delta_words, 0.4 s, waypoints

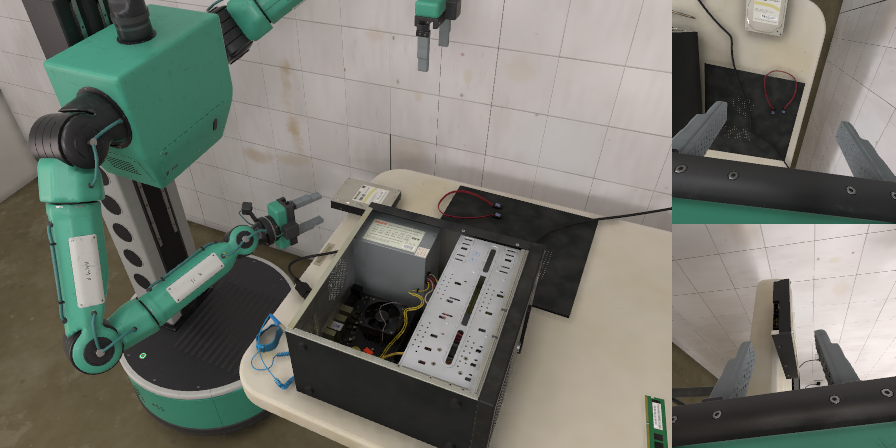R -106 898 1086, 82 6 57, 1 -100 8, 60. L 165 529 1119, 0 100 0, 46 0 89, 110. Camera 915, -4 66 75, 100 7 0

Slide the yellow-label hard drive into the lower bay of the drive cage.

R right 1 down 13 near 1 tipaway 4 cw 4 tipright 1 L right 0 tipaway 0
